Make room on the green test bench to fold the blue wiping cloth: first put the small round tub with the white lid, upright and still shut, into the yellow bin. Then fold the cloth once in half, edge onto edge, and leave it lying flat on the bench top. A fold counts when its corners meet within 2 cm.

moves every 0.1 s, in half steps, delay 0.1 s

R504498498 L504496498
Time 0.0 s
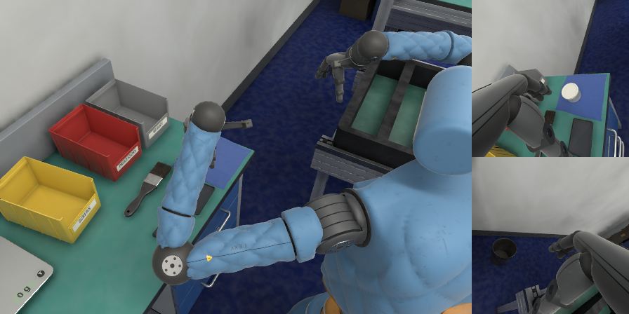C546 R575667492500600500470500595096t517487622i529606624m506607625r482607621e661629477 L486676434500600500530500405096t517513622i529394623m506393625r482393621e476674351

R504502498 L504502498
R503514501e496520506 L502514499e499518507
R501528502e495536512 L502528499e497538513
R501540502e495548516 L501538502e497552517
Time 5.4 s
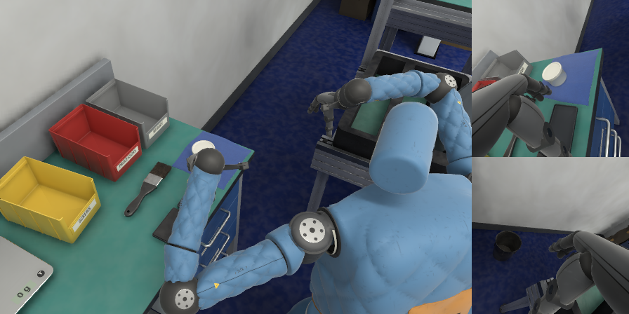C546 R575702492500600500470500595096t517487622i529606623m506607625r482607621e658666491 L486711434500600500531500405096t517513622i529394623m506393625r482393621e478697342

L499490556505486502500e469498564
L496488578508480503500e468486580
L494490588507476505500
L493492590508474507500
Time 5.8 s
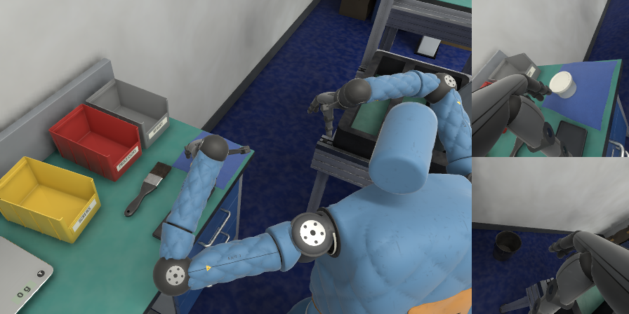C546 R575702492500600500470500595096t517487622i529606623m506607625r482607621e658666491 L484709448498600504542504409096t517513622i529394623m506393625r482393621e473696354

L489494590510474506500
L485496588509476505500
L484500581509476505500
Re499504503 L489504572509478505500e502464564
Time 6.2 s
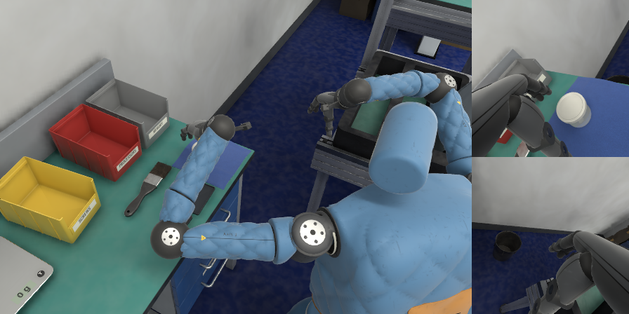C546 R575702492500600500470500595096t517487622i529606623m506607625r482607621e658666491 L481709468493599509558511419096t517513622i529394623m506393625r482393621e470690373

L495504558507484505500
L501502542506488504500
L503506523
hold
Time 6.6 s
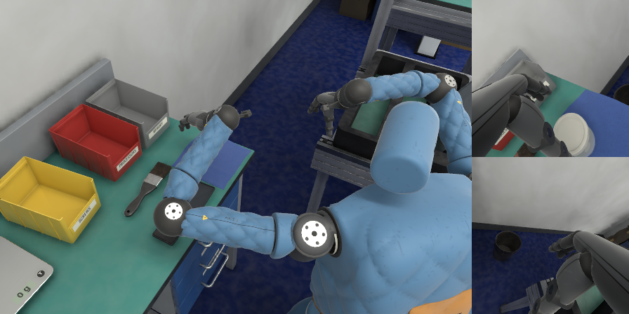C546 R576702492500600500470500595096t517487622i529606623m506607625r482607621e658666491 L480711480490599512567515427096t517513622i529394623m506393625r482393621e470685384

L502496499501500502500
hold
hold
L505508496
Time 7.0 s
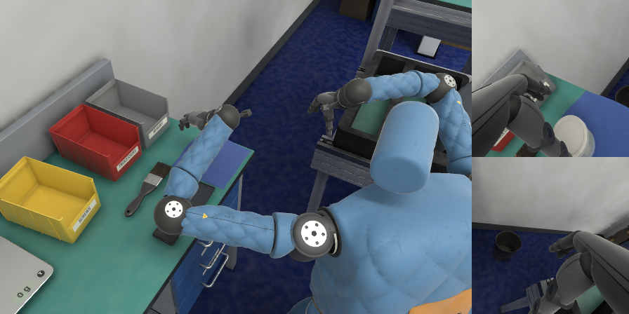C546 R575702492500600500470500595096t517487622i529606624m506607625r482607621e658666491 L480711481489599512567516427096t517513622i529394623m506393625r482393621e470684386

L508520494
L510538493e498502496
L510554493e497502495
Re499496498 L510556493
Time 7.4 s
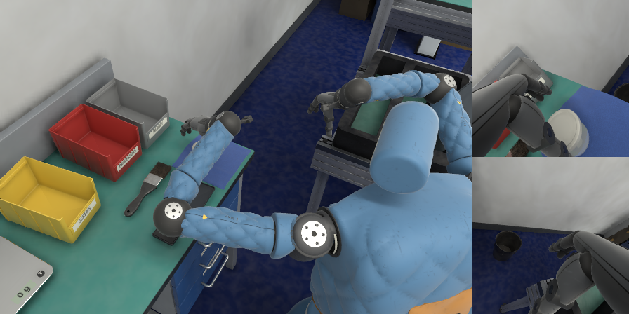C546 R575702492500600500470500595096t517487622i529606623m506607625r482607621e658667491 L481718480489599512567516427096t517513622i529394623m506393625r482393621e470685384

L509554496
L507540496498500501500e499502507
L505528497e501494506
L504512498
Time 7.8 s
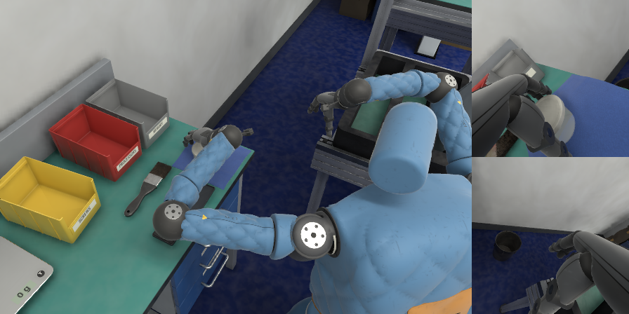C546 R575702492500600500470500595096t517487622i529606623m506607625r482607621e658666491 L482729479489599511567516427096t517513622i529394623m506393625r482393621e470687383

hold
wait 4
L504496498
L504494498
hold
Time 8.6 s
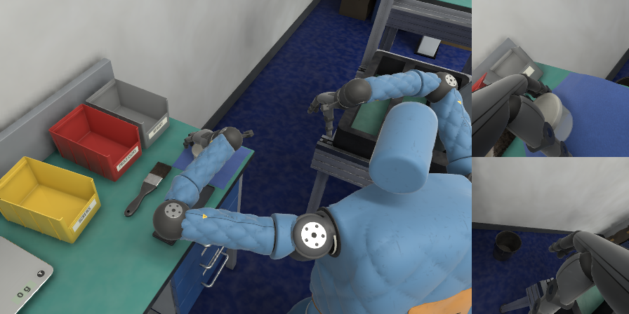C546 R575702492500600500470500595096t517487622i529606624m506607625r482607621e658666491 L482730479489599511567516427096t517513622i529394623m506393625r482393621e470687383

hold
hold
Lt500497501i500504501m500504500r500504500
Lt500496501i500505501m500505500r500505500
Lt500496501i500504501m500505500r500505500
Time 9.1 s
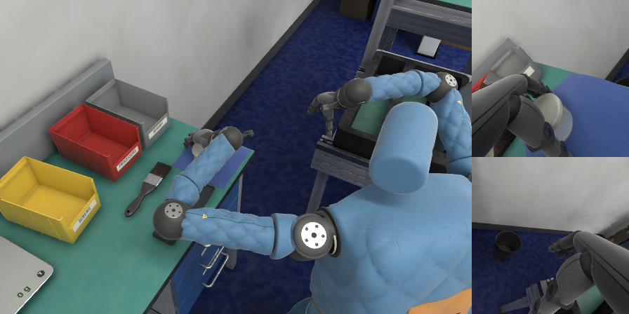C546 R575702492500600500470500595096t517487622i529606623m506607625r482607621e658666491 L482730479489599511567516427096t517511622i529397624m506395625r482396621e470686383

Lt500496501i499506500m500505500r500505500
Lt500493500i499506500m500505500r500505500
Li500505500m500505500r500505500
Lt500495500i499505500m500505500r500505500
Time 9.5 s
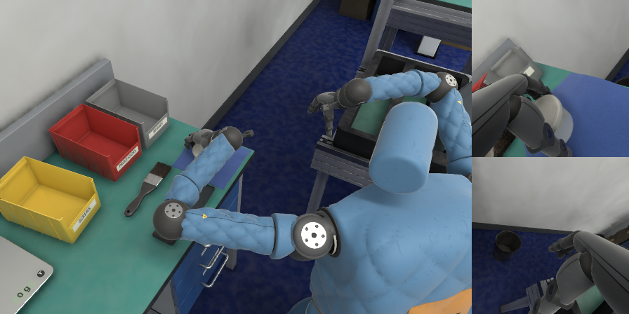C546 R575702492500600500470500595096t517487622i529606623m506607625r482607621e658666491 L482730479489599511567516427084t517504624i528404625m506402625r483402621e470686383

Lt500494500i499506500m500505500r500505500
Lt500494500m500505500r500505500
Lt500494500i499505500m500505500r500505500
Lt500494500i499505500m500505500r500505500
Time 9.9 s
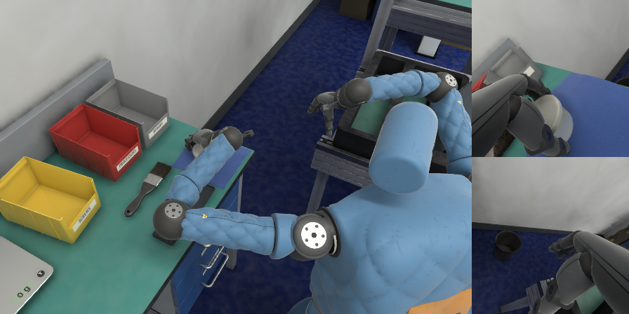C546 R575702492500600500470500595096t517487622i529606623m506607625r482607621e658666491 L482730479489599511567516427071t517497623i527410625m506408624r483409621e470686383

Lt500495500i499505500m500505500r500505500
Lt499500500i500500501m500505500r500505500
Li500499500m500505500r500505500
Lt500494500i500504500m500501500r500505500
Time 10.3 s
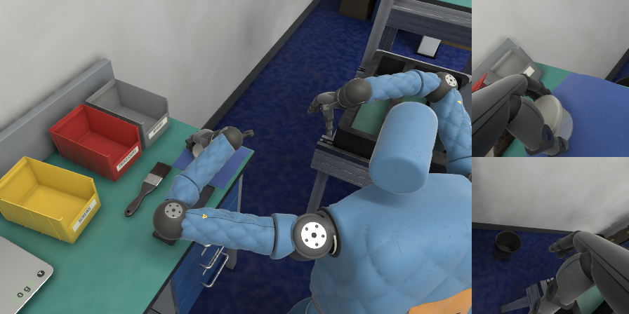C546 R575702492500600500470500595096t517487622i529606623m506607625r482607621e658666491 L482730479489599511567516427066t517495623i527413625m506414625r484415621e470686383

Lt501486500i499508500m500501500
Lt501481499i499509499m500502499
Lm500504499
L501490497t502482499i499509500m500506500r500502500
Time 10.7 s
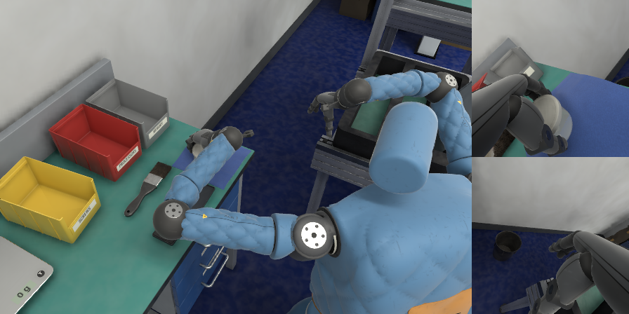C546 R575702492500600500470500595096t517487622i529606623m506607625r482607621e658666491 L482730479489599511567516427061t516492623i527416624m506413624r484419621e470686383

L496474497
L487454495502498499500r500501500
L469434486502494499500m500506499r500502500
L454422478500492500500
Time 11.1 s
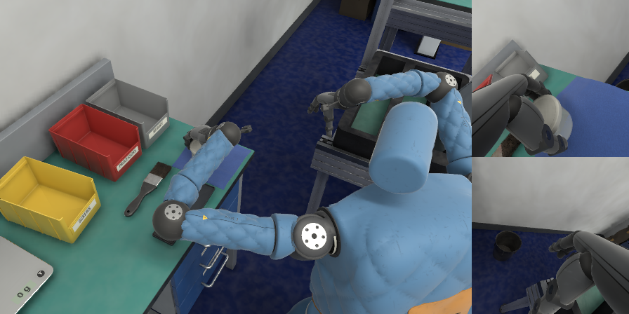C546 R575702492500600500470500595096t517487622i529606623m506607625r482607621e658666491 L481725479489599512567516428061t517493623i527416625m506414625r484420621e470685382

L446418471500490500500
L441418466500488500500
L437416462500488500500
L432420457500486500500
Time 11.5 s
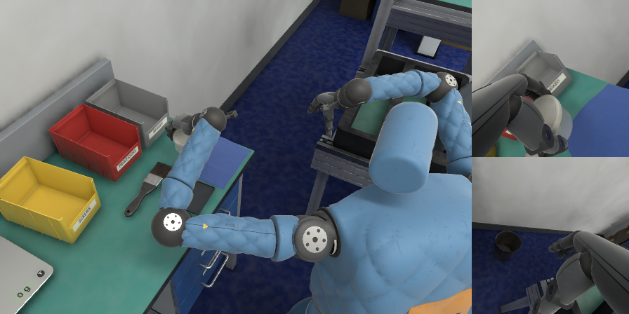C546 R575702492500600500470500595096t517487622i529606623m506607625r482607621e658666491 L467706472489599511573516434061t517493624i527416625m506414624r484420621e470684377

L428430453500486500500
L425442452499486503500
L420454450499486503500
L415464448500488500500e497514490
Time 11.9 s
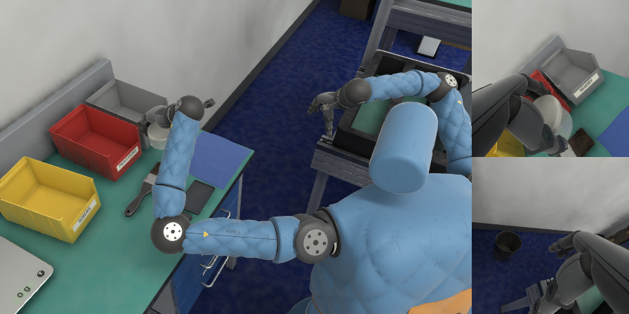C546 R575702492500600500470500595096t517487622i529606623m506607625r482607621e658666491 L450692462488599510580516441061t517493624i527416625m506414624r484420621e471683372

L411472446500488500500e499516489
L411482446498488501500
L409486447501488502500
L406494446501488502500
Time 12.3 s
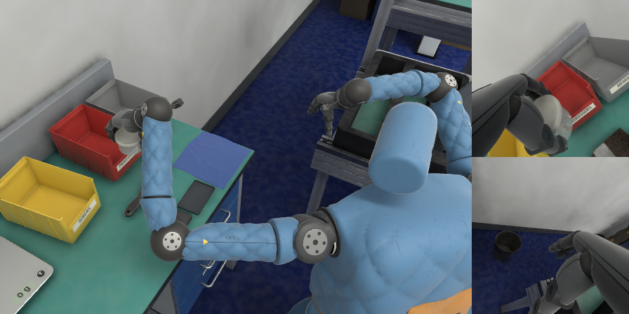C546 R575702492500600500470500595096t517487622i529606623m506607625r482607621e658666491 L430688450488599508585515449061t517493624i527416625m506414624r484420621e471686369

L407502443499488503500
L408500440499488503500
L408498440501488502500
L408496440501488502500
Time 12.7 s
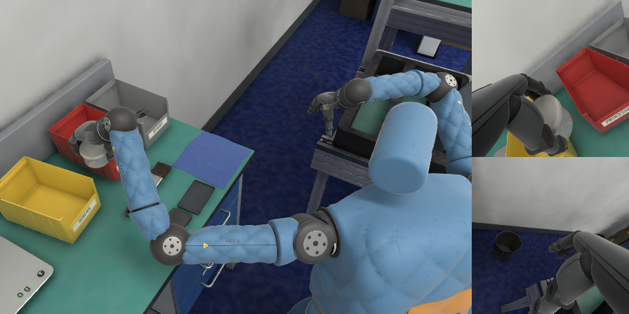C546 R575702492500600500470500595096t517487622i529606623m506607625r482607621e658666491 L409688438487599507589515456061t517493624i527416625m506414624r484420621e471687367

L409494442499488503500
L413494445499488503500
L421496452501488502500
L433498459501490502500
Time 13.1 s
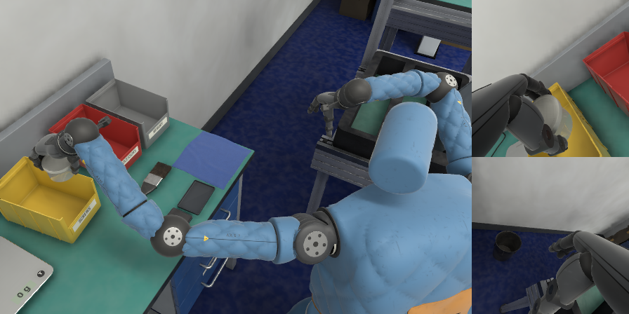C546 R575702492500600500470500595096t517487622i529606623m506607625r482607621e658666491 L389689426487599506592514464061t517493624i527416625m506414624r484420621e471683370

L454498469499492503500
L472496480
hold
hold
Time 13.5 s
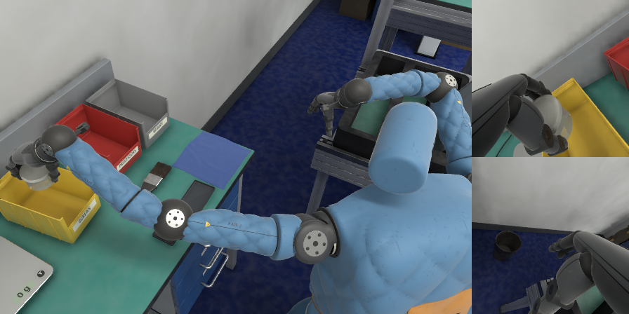C546 R575702492500600500470500595096t517487622i529606624m506607625r482607621e658666491 L379689420486599505594515468061t517493624i527416625m506414624r484420621e472677377

L504496498
hold
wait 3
L506496499
hold
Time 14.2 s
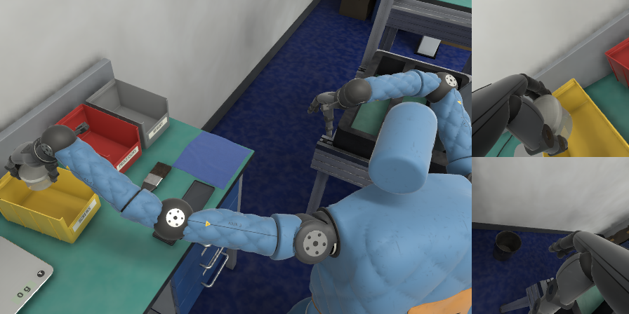C546 R575702492500600500470500595096t517487622i529606623m506607625r482607621e658666491 L379689420486599505594515468061t517493624i527416625m506414624r484420621e472677378

hold
L506516499
L507538501
L503564501
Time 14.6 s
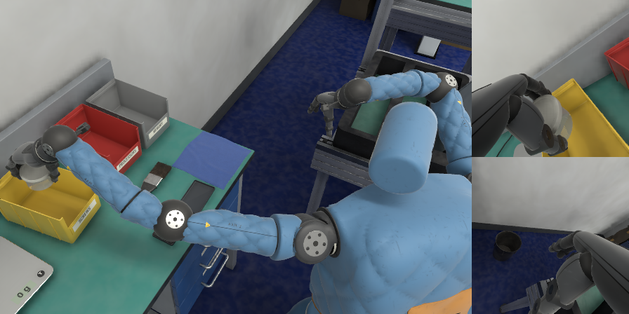C546 R576702492500600500470500595096t517487622i529606623m506607625r482607621e658666491 L379690420485599505594515469061t517493624i527416625m506414624r484420621e471678376

L502580504
L501592502
L500592500503500501500
L500584500
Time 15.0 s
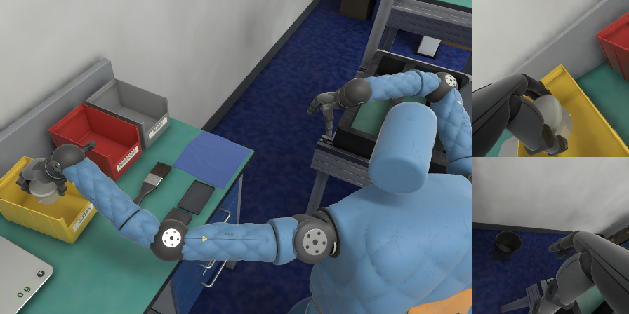C546 R575702492500600500470500595096t517487622i529606623m506607625r482607621e658666491 L379708421485599505594515469061t517493624i527416625m506414624r484420621e470688369

L501570502
L502550504
L503534501
L504524498
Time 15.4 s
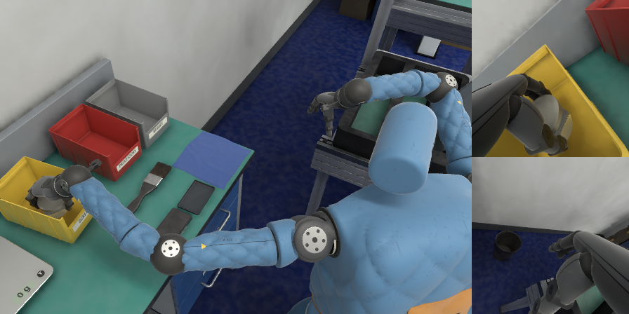C546 R575702492500600500470500595096t517487622i529606624m506607625r482607621e658666491 L378724422485599505594516469061t517493624i527416625m506414624r484420621e470694365

L504516498
L504506500
hold
hold
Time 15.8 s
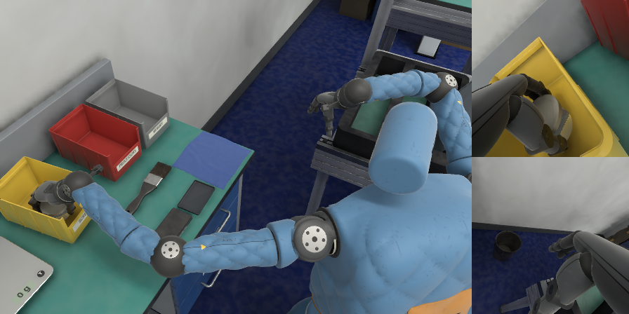C546 R575702492500600500470500595096t517487622i529606623m506607625r482607621e658666491 L378729422485599506594516469061t517493624i527416625m506414624r484420621e471695364

hold
Lt501491500i500504500m500503500r500501500
Lt500499500i500501500m500501500r500501500
Lt500501500i500499500m500499500r500499500
Lt500501500i500498500m500498500r500498500
Lt500501500i500498500m500497500r500497500
Lt500502500i500497500m500497500r500496500
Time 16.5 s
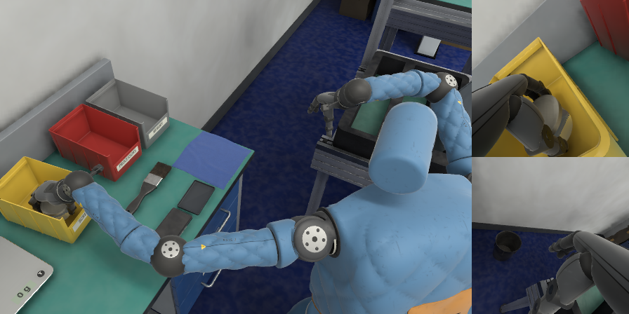C546 R575702492500600500470500595096t517487622i529606623m506607625r482607621e658666491 L378729422485599506594516469065t517495623i527414625m506412624r484419621e470695364

Lt500508500i501490500m500492500r499487500
L504496498t500512500i501487500m500488500r498482500
Lt500514499i501487500m500485500r499484500
Lm500490500r499491500
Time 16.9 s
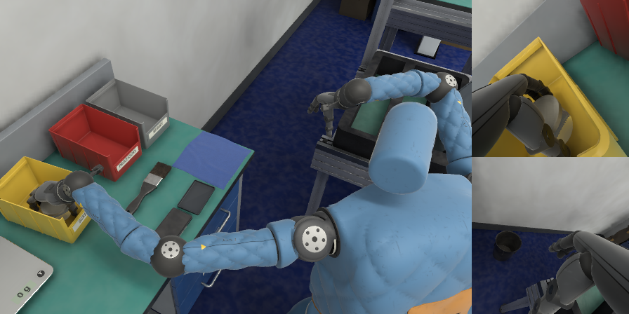C546 R575702492500600500470500595096t517487622i529606623m506607625r482607621e658666491 L378729422485599506594516469088t516506624i528402625m506401625r483403621e470695364

Li500495499r499493500
hold
hold
hold
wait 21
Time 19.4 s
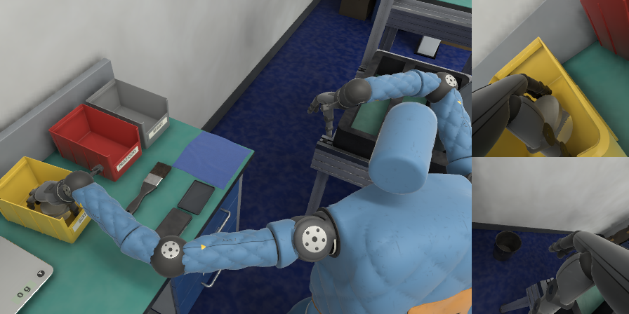C546 R575702492500600500470500595096t517487622i529606623m506607625r482607621e658666491 L378729422485599506594516469096t517512622i529395624m506394625r482393621e471695364

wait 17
R489498496504494503500t500505501i499495501m500494500r500495500 L504480498
R471498496507486505500t500510502i499489501m500489500r501489500 L505460497
R454498493512480507500t500510501i499488501m500488500r501488500 L507438501
R442500491516474510500t500512500i499488500m500488500r501489500 L509424500
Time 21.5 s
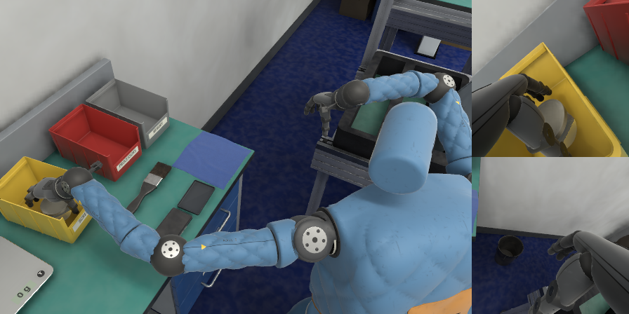C546 R572702492498600502465497594091t517493623i528599625m506601625r483601621e657666491 L379725422485599506594516469096t517512622i529395624m506394625r482393621e470694364

R430500490517472512500t500511500i499489500m500488500r501488500 L508414498500502500500
R421502490517472512500t500511500i499491500m500490500r501490500 L506412495498506501500
R421502490517472512500t500509500m500497500 L512410497497512499500
R424502491517470512500t500502500i500499500m500499500r500499500 L519412497497516499500
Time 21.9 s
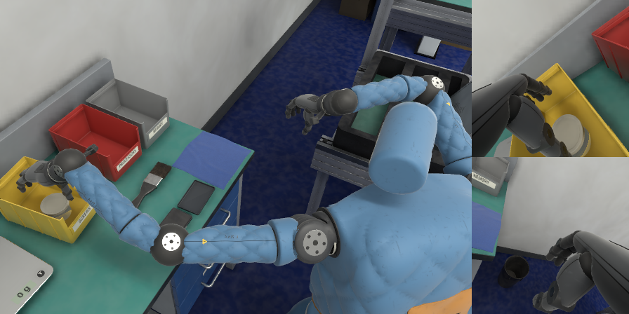C546 R556703490489599513448483584062t517507624i527585625m506586625r484586621e649668490 L379708422485599506593516467096t517512622i529395624m506394625r482393621e470688368

R431502491520470513500t500503500i500498500m500498500r500499500 L524420499497522499500
R439504490519470511500t500514499i499492499m500494499 L528432502497528499500
R450504489518470509500t500503500i500498500m500499500 L539450512497532499500
R460502491518468509500t500496500i500502500 L553466521497532499500
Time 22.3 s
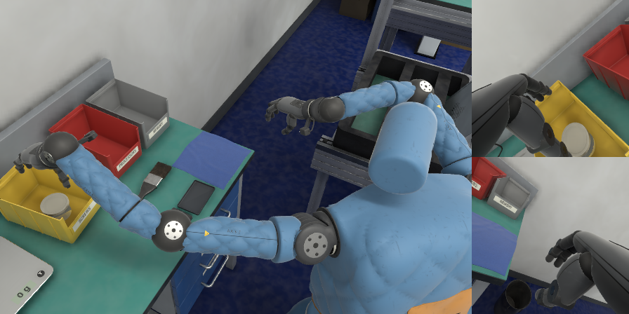C546 R539704489477594523431467564045t517518623i526578624m506581624r484583621e642671489 L385690422487599507585514449096t517512622i529395624m506394625r482393621e471680372

R462502490519468506500m500502500 L564482535497530499500
R459504489519470506500 L572496547497528499500
R454508487519470506500i500501500 L575504548497528499500
R453510485518468505500 L577506547496530497500
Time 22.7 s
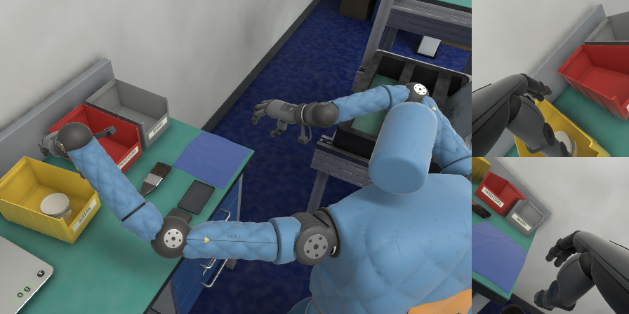C546 R529705487466589530420456541055t517511624i527582625m506583624r484583621e640674489 L398688431489599507571513431096t517512622i529395624m506394625r482393621e471682369

R459510484518468505500 L579510548496532497500
R468508485520470504500 L580512550499532498500
R473508486521470501500 L577512549499530498500
R474508484521470501500 L575508548496530497500
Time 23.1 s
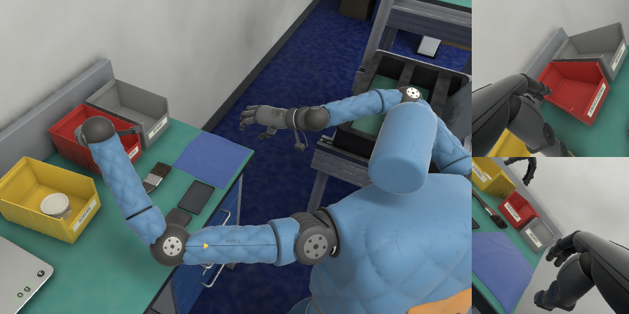C546 R519708484457584533414451515055t517511624i527582625m506583624r484583621e636678489 L415691442491599507553511416096t517512622i529395624m506394625r482393621e471686366

R475510481519470502500 L578508551496532497500
R474512479521472501500e483520497 L583508551498532496500e495500513
R477512480520472499500e483524497 L582508549498530496500
R480512481520470499500e484510495 L579510548497530499500
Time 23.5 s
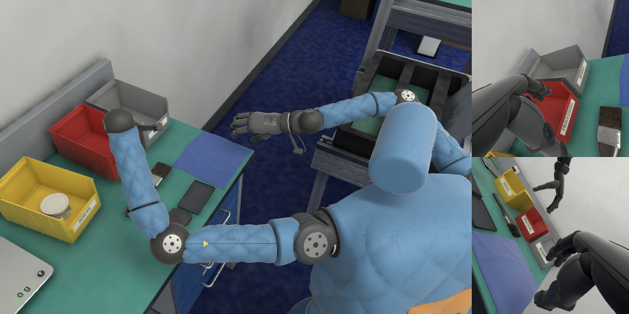C546 R513711480450579536414451487055t517511624i527582625m506583624r484583621e634680488 L432693453494600506532508405096t517512622i529395624m506394625r482393621e471686367

R483512484519470497500e486488489 L577508549497532499500
R488512484520470495500e484464481 L575510548497532499500
R490510485520470495500e484444472 L572514552499530498500
R496510487520470495500e480434463 L569522551498530496500
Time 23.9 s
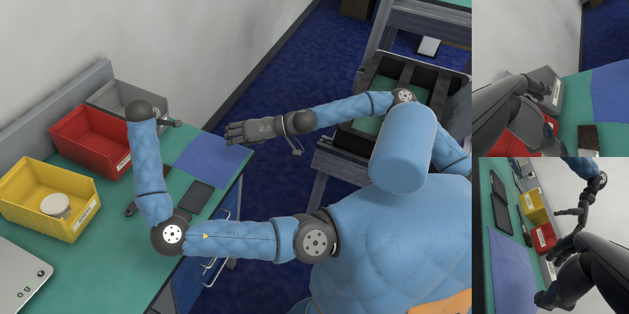C546 R509714477444575535419457461055t517511624i527582625m506583624r484583621e631677485 L448696464496600505509505401096t517512622i529395624m506394625r482393621e471684371

R496512487518470496500e471430450 L565530551496532497500
R496516487518472496500e463438442 L558538550497532499500
R496516487520472495500e457458445 L550544547499530498500
R498520487519470493500e462478454 L543550546499530498500
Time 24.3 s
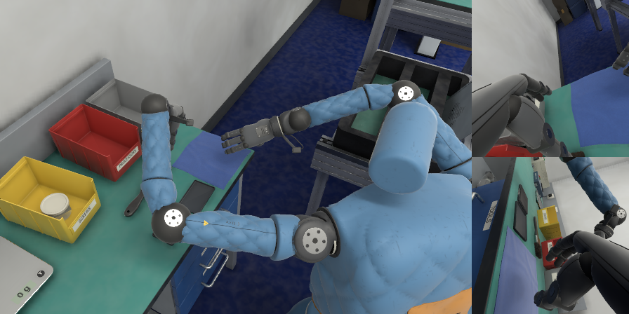C546 R507717474439572533429467438055t517511624i527582625m506583624r484583621e625663476 L461704475498600503485503401096t517512622i529395624m506394625r482393621e471681378

R499520489518470491500e464494464 L534552546497530499500
R499520489518470491500e467508474 L527554545497528499500
R498520487519472493500e467518483 L522552540499524498500
R498520487515476495500e475522490 L519548533500522500500
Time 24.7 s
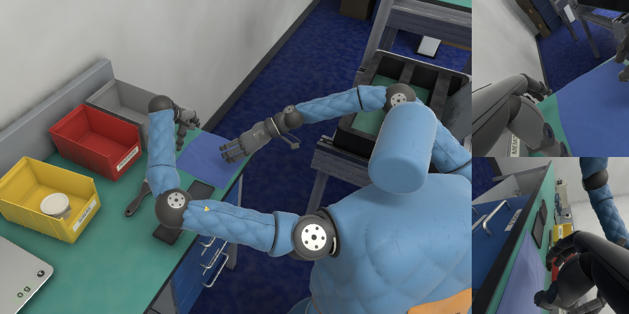C546 R506722472436571528444481420055t517511624i527582625m506583624r484583621e619661469 L468716485500600501464501407096t517512622i529395624m506394625r482393621e471681388

R500514491511484495500e483522497 L513538522500518500500
R502508495507490496500e486518498 L509528513500512500500
R504502498504494498500 L505512506
hold
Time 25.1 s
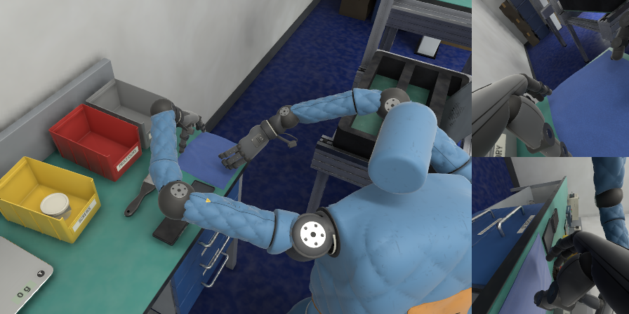C546 R505726471435572526453489412055t517511624i527582625m506583624r484583621e615663467 L470725490500600501453501412096t517512622i529395624m506394625r482393621e472683395

L504496498500500500500
hold
hold
hold
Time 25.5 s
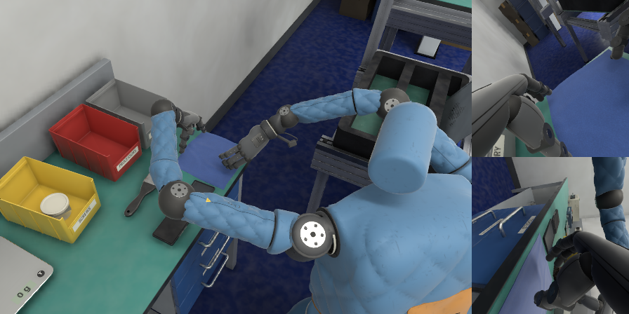C546 R505726471435572526453490412055t517511624i527582625m506583624r484583621e615664467 L470725490500600501453501412096t517512622i529395624m506394625r482393621e472683395

R503496496 L501496497
R505494496
L501496497
hold
hold
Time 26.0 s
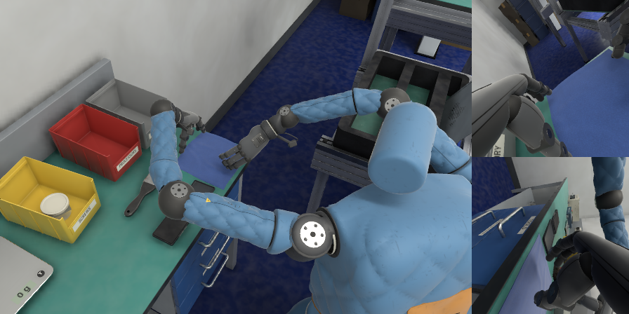C546 R505725470435572526453490412055t517511624i527582625m506583624r484583621e615663467 L470725490500600501453501412096t517512622i529395624m506394625r482393621e472683395

R504506498 L502504499t500489501i499505501m500505500r500505500
R505514497501502502500 L502512499t500484501i499511501m500511500r501511500
R507518496e503520516 L502518499500502500500t500485501i499512501m500512500r501511500
R507518496500502500500e504522518 L504520500t500488500i499511500m500512500r501511500e502498513
R507516496e501522515 L504518500t500493500i499511500m500512500r501511500
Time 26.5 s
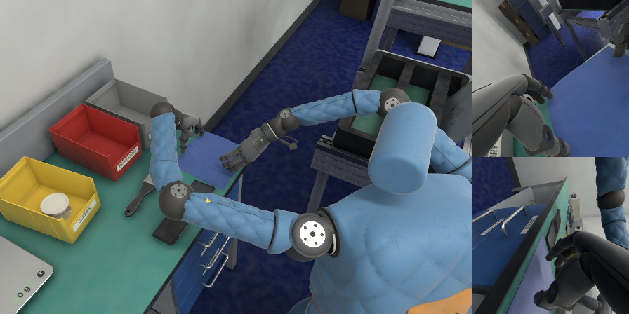C546 R506728470435571527453490413055t517511624i527582625m506583624r484583621e616665469 L469728490500600501452501412076t517497623i528406625m506404625r483404621e472684396

R506512495 L503510501501502502500t500497500i500499500m500500499r501506500
L502508499t500492500i500501500m500501500r500506500
R504500498 L502500499500500500500t500498500i500501499m500503500r500501500
Lr500504500
